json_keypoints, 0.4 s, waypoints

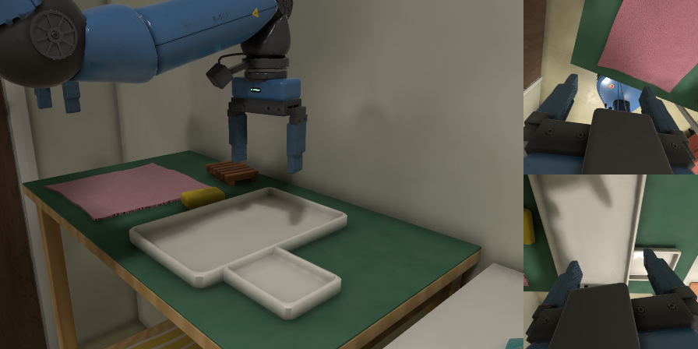R 554 -283 139, 0 0 -100, 0 -100 0, 94. L 524 228 182, 0 0 -100, 0 -100 0, 94. Base. Camera 5 -669 322, 78 56 -30, 58 -81 0
{"right": {"points": [554.1, -282.8, 258.5, 554.2, -225.9, 138.5, 554.2, -339.9, 138.6]}, "left": {"points": [524.1, 228.1, 302.3, 524.3, 171.0, 182.4, 524.2, 285.0, 182.3]}, "base": [0.0, 0.0, 0.000]}

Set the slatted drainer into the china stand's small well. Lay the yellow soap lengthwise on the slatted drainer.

{"right": {"points": [554.6, -283.4, 258.2, 554.5, -226.4, 138.2, 554.5, -340.4, 138.2]}, "left": {"points": [524.7, 227.4, 302.2, 524.6, 170.4, 182.2, 524.6, 284.4, 182.3]}, "base": [57.0, 13.6, -0.173]}
